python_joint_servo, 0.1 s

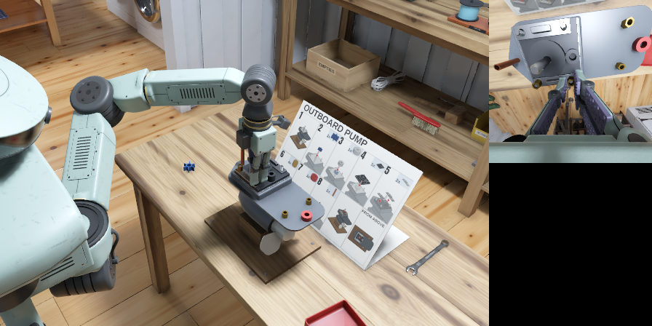R joints -62 113 75 104 64 98 -40, 674 32 262, 0 0 -100, -14 -99 0, 12. Torso joints 616. Base. Camera 112 -639 1008, 48 61 -63, 79 -61 0
arm.servo_j([-1.076, 1.973, 1.307, 1.819, 1.112, 1.709, -0.693])
arm.gripper.move(0.012)
torso.move(0.616)
base.move(0.000, 0.000, 0.000)

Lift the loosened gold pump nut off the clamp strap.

arm.servo_j([-1.075, 1.973, 1.302, 1.818, 1.110, 1.714, -1.167])
arm.gripper.move(0.007)
